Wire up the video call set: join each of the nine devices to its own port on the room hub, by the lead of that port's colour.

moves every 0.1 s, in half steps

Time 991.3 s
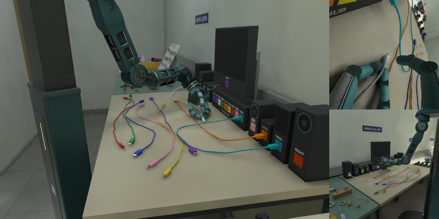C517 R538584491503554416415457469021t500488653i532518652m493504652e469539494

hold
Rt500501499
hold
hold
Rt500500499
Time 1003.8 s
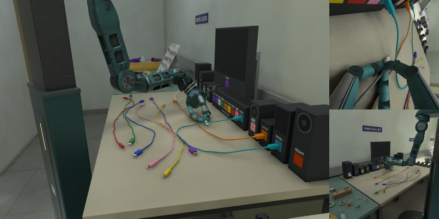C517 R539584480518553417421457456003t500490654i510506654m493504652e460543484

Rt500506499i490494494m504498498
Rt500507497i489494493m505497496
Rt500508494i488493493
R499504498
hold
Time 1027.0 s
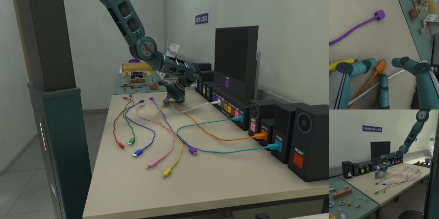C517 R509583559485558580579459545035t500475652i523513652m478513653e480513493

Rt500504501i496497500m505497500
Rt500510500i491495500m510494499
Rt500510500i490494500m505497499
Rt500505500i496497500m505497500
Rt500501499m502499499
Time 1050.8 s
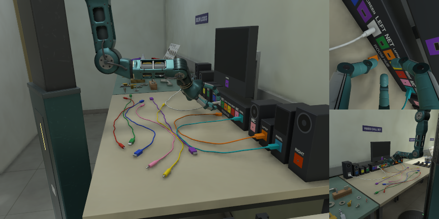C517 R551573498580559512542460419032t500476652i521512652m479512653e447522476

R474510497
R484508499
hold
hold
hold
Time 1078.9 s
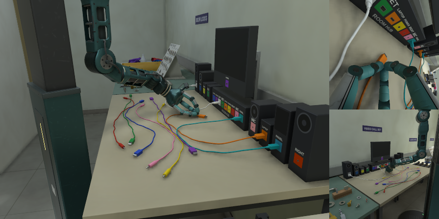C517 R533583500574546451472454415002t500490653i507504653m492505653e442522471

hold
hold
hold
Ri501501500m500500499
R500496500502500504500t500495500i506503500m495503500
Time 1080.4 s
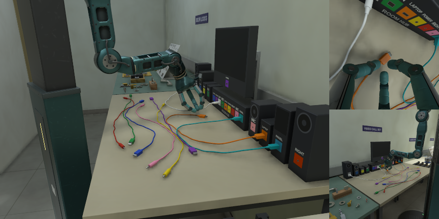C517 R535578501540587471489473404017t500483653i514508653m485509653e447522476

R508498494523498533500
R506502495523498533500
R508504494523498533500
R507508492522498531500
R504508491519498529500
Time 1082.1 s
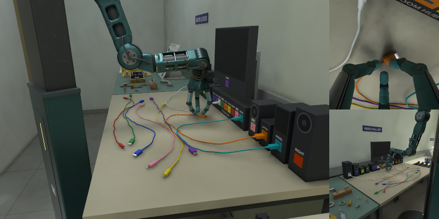C517 R536581499502600499498499400021t500483653i519511652m485509653e469519477

Ri507504500
Ri508505501
Ri509505501
Ri509505500
Ri507504500
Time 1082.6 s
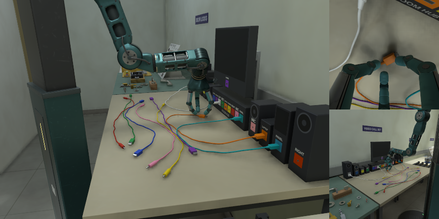C517 R536581499502600499498499400030t500483653i531518652m485509653e469519477

hold
hold
hold
R503506501500496500500
R504510500501494502500
R504512500
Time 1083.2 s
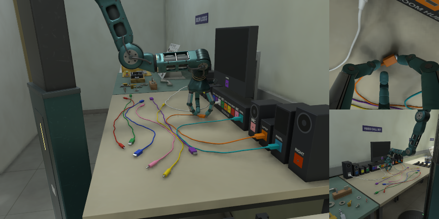C517 R536582499501600500500500400032t500483653i533519652m485509653e470519477

R503512501
R500512500
R500510500
hold
R500506500
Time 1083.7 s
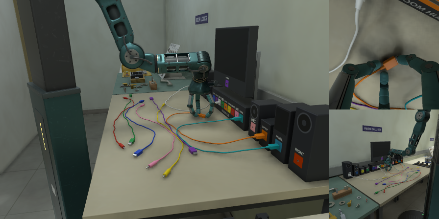C517 R537584499502600500500500400032t500483653i534520652m485509653e471519477

hold
hold
Ri499499500
hold
Rt500507500m506497500
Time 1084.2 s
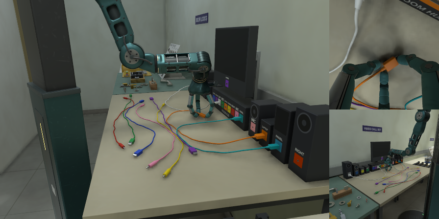C517 R537584499501600500500500400032t500483653i534519652m485509653e471519477

hold
Rm506497500
Rt500503500m504498500
Rt500503499
Rt500504499m504497499
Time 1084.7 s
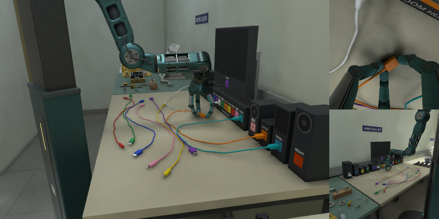C517 R537584499501600500500500400023t500490653i534519652m491505653e471519477

Rt500504498m506497498
Rt500503498i498499500m506496497
Rt500501498i497498500m506497496
Rt500498500i496498500m503498497
Rt500498501i498499499m497502501
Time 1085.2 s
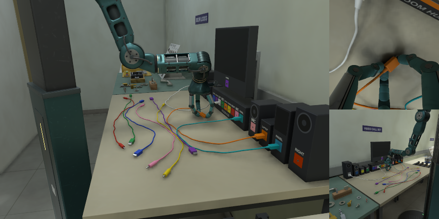C517 R537584499501600500500500400020t500491651i535520653m495503651e471519477

Ri497499499m495503502
Ri497498498m494503502
Rt500500501i496498499m496502502
Rm501500500
R498502501497500495500t500501500m503498499
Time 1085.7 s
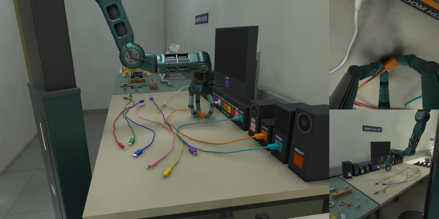C517 R537584499502600500500500400024t500489654i533519652m490506654e471519477

R496500502492500488500
R495500503487500479500
R495500503484500472500t500501499i502501501m504498498
R495502503483500471500
R495502503482500469500i502501501m501499500
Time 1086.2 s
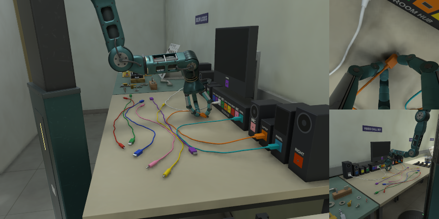C517 R536584500523597487499487401021t500490652i534519653m493504652e460521478

R496504502482500469500
R495504503483500471500
R496504504483500471500
R495504503482500469500
R495504503484500468500
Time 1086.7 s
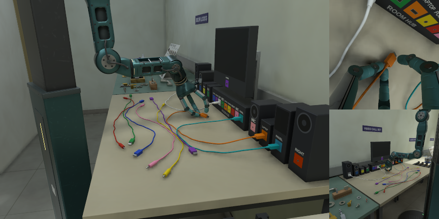C517 R536584500548583472493472404021t500490652i534519653m493504653e447522476

R495504503485500470500
R496504502483500471500
R496506502483500471500
R496506502482500469500
R495506503483500471500
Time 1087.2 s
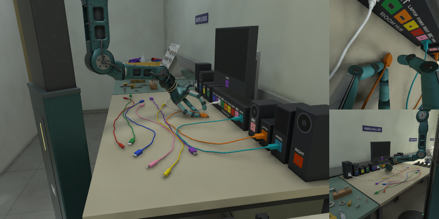C517 R535584500568562461483461409021t500490652i534519653m493504653e441522472

R496504504484498472500
R497504504487498478500
R498504501493500486500
R500504500496500493500
R502502499499500498500
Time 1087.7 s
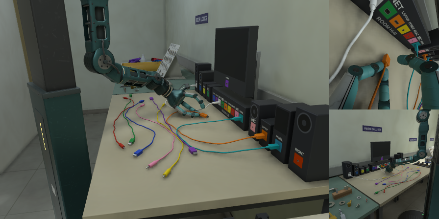C517 R535584500576548457478457413021t500490652i534519653m493504653e441522471

hold
hold
Rt500502500i495497499m501499498
Ri495497502
Ri494497502
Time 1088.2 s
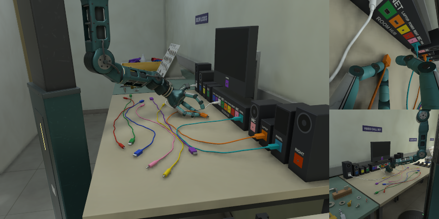C517 R535584500576549457478457413017t500491653i530517654m493504652e441522471

Ri494497502
Ri494497502
Ri494497501
Ri493496501
Ri492495499
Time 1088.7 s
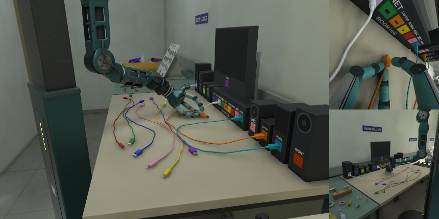C517 R535584500576549457478457413012t500491653i522513656m493504651e441522471

Ri491495499
Ri490494498
Ri490494497
hold
Ri493496497
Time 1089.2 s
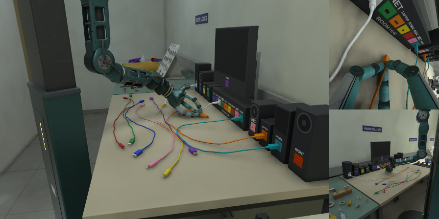C517 R535584500576549457478457413003t500491653i511506654m493504651e441522471

R500500500i490494494m502499499
R498494501t500502499i488493493m504498499
R498488501i488493493m505497499
R500484500t500503498i488493493m506497498
R500484500t500504498m506496498
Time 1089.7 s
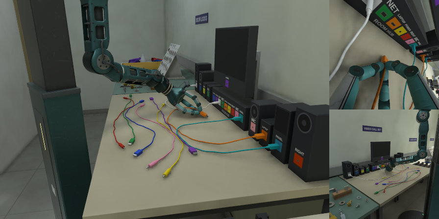C517 R535581500576549457478457413001t500491653i509505653m494504652e440522471

R500484500
R500488500
hold
hold
hold
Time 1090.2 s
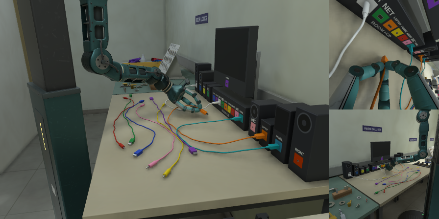C517 R535579500576549457478457413001t500491653i509505653m494503653e439522470

R504500498499494498500
R507498496499488498500
R510496493498484496500
R513494491499480494500
R512498489498474492500
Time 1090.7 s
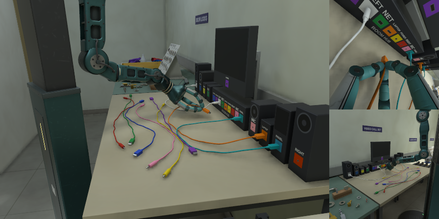C517 R538577499583546467489457411001t500491653i509505653m494503653e436522469

R513500491500472491500
R512502492498472487500
R512502496495472487500
R510502497495472487500
R509496495496474484500
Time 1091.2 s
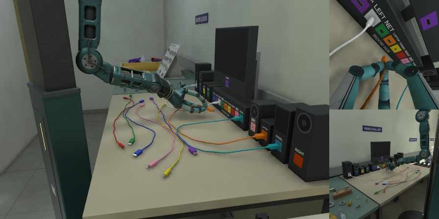C517 R540577498592538486505455411001t500491653i509505653m494503653e432521470

R508494494497474481500
R514496497499474480500
R522500500501476479500
R530504501500478482500
R531510500499482485500
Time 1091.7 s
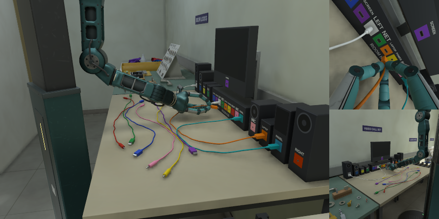C517 R546576498598520508517453413001t500491653i509505653m494503653e435522475

R530512501499488489500
R521508501499492494500
R509504500
R502504499500498500500
hold
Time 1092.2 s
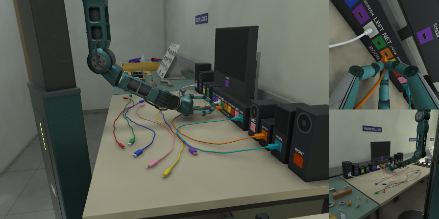C517 R549577498598516513519452414001t500491653i509505653m494503653e442522475

hold
R505500502
R511498504
R513498503
R511500504
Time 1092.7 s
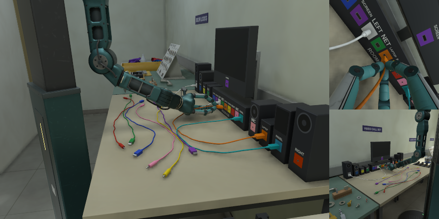C517 R551577499598516513519452414001t500491653i509505653m494503653e443522475

R508502503
R507504501
R506504499
R504502500
hold
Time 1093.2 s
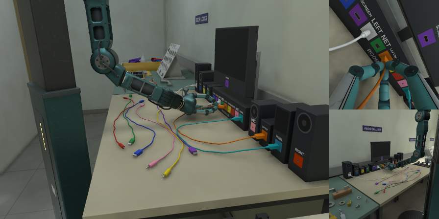C517 R553577499598517513520452414001t500491653i509505653m494503653e445522475

R503502501
hold
hold
R507502501
R510502502
hold
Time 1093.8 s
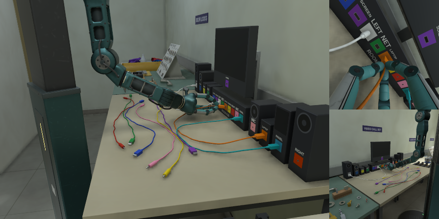C517 R553577499598517513520452414001t500491653i509505653m494503652e446522475

hold
R511506499
R513506498
R513506498
R513506500
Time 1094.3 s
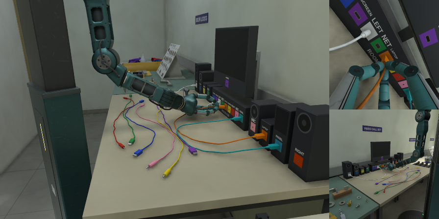C517 R554577499598517513520452415001t500491653i509505653m494503652e447522476

R513504500
R513502500
Rt500501500i496498498m500500498
Rt500502500i494497497m498501499
Ri492496497m498501498
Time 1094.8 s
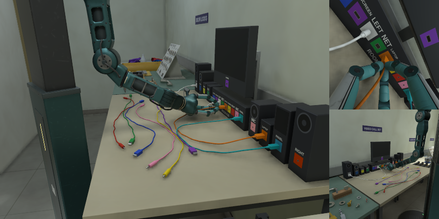C517 R554577499598517513520452415002t500490654i508505652m492504652e447522476

R513502500t500505498i492495496m501499497
R513502500t500507497i492495497m504498497
R516500501t500509495m507496497
R518500500t500511493i494497498m509495498
R520502499t500512492i495497498m508495500
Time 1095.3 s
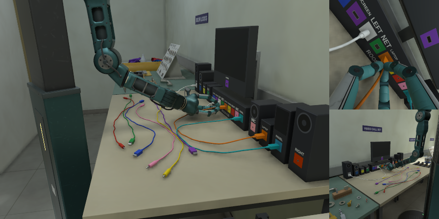C517 R555577499598517513520452414001t500489653i506504652m493504651e449522476

R516504501
Rt500505499i502501500m503498500
Rt500507498i502501499m502499499
R513502503t500510497i502501499
R510502502t500512495i501500499
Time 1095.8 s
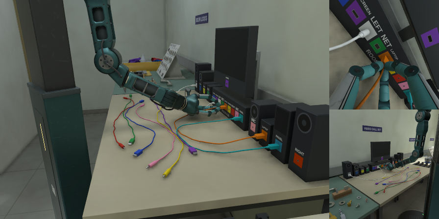C517 R555578499598517513520452414003t500490654i509505652m492504652e449522476

R504502500t500514494i499500500
R499500498t500514492
R496500497
Rt500501498i497498501
Rt500499498i495497500m503498499
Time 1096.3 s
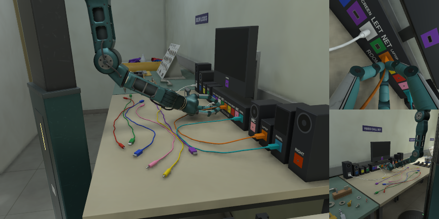C517 R555577499598517513520452415003t500492652i509505654m491505653e448522476

Rt500498498i493496499
Ri492496497
Rt500498501i502501498m499500499
Rt500491502i509505497m494503498
Rt500485502i515509497m488507498
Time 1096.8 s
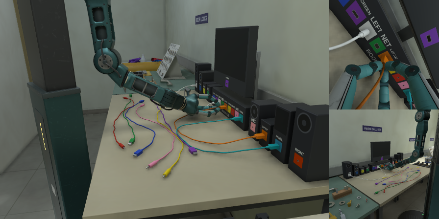C517 R555577499598517513519452414007t500487652i509505652m489506653e448522476

Rt500489500i512507499m490506499
Rt500496500i506503501m495503501
hold
Rt500501500
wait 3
R498502501t500505500i496498500m505497500
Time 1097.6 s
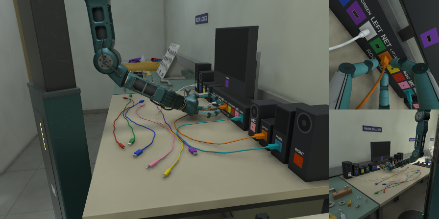C517 R555577499598517513520452414028t500478653i520511652m481511653e448522476

R496502502
R495502503t500505500i496498500m505497499
Rt500505500i496498500m505497499
Rt500505500i496498500m505497500
Rt500505500i496498500
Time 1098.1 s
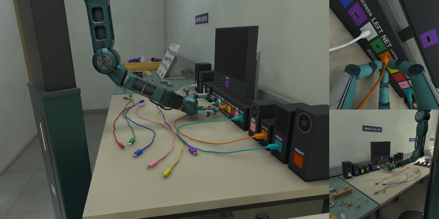C517 R554577499598517513520452414012t500487653i514508652m489507653e447522475

Rt500504500i496498500m503498500
Ri496498500
R503502501t500503498i496498498m505497497
R507502501t500508496i490494495m511493494
R510502502t500500501i499499500m501500500
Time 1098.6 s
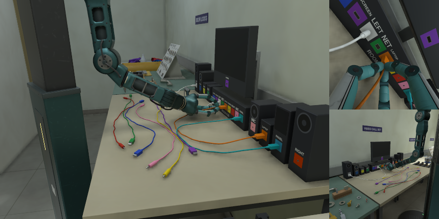C517 R555577499598517513520452414001t500491652i507504650m492505652e447522476

R512502501t500502499i499499499m504498498
R514502502t500505498i496498498m507496497
R517502503m507496496
R519500502t500506497i494497497m508495496
R521500503t500507497i493496497m509495496
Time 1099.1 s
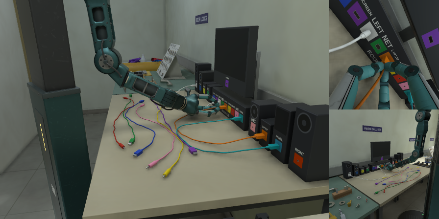C517 R555578499598517513520452414001t500491652i507504650m492505651e449522476

R521500503t500508496i492496496m510494495
Ri492495495m511494494
Rt500509495i491495494m512493493
hold
Rt500511494i489493493m514492492
R513500503t500512494i488493492m515491491
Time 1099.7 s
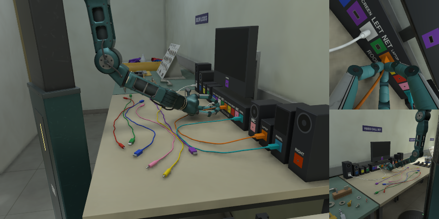C517 R555578499598517513520452414001t500491651i507504650m492505651e449522476

R505500502i487492492m516491491
R500500500t500513493i486492491m517490489
R495502498t500514492i485491490m518489488
R496502500t500513493i486492491m517490489
Rt500509496i491495495m512493494
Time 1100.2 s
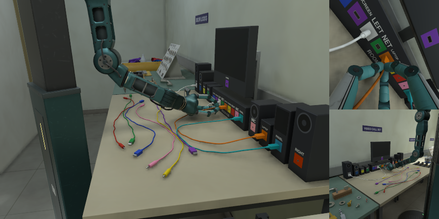C517 R555578499598517513520452414000t500491652i506504650m492505651e447522476

Rt500505498i497498498m506496497
Ri497498499
R498502501t500505498
Rt500501498i500500499m502499498
Rt500493500i507504501m495503500
Rt500488500i512507502m490506501
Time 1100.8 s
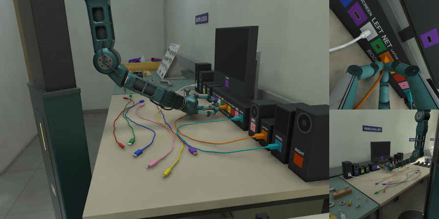C517 R554577499598517513520452414004t500489652i508505650m491505652e447522476

Rt500489501m489506501
Ri507504501
Rm497502500
hold
hold
hold
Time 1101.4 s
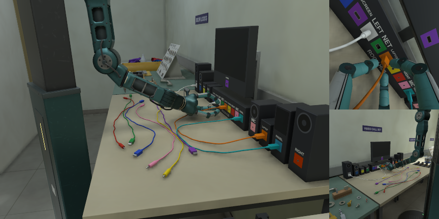C517 R554577499598517513520452414028t500478653i519511652m481511652e447522476

hold
hold
R495490498t500505500i496498500m504498500
R487476497
R478462496t500502500i498499500m502499500
R473454491503502501500t500506498i493496497m507496497
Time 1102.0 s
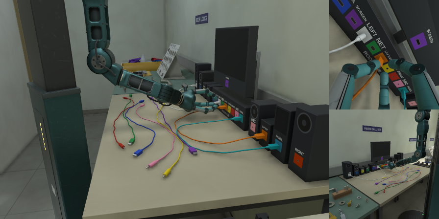C517 R551571499598517513520452414020t500482653i516509652m484509652e442522475

R472468471509510509500t500501500i499499500m502499500
R476486452513518518500t500505498i495497498m505497498
R477498442516522523500t500498500i502501501m498501501
R477500442517524525500t500498501
R477500442520524526500
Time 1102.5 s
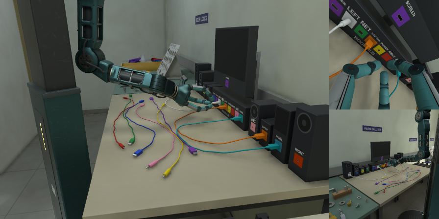C517 R545568487595532501513465407015t500484652i514508652m486508652e431521477

R477500442520524526500
R477502442518524527500
R477504442516524528500
R480504443516524528500
R482506442518524527500
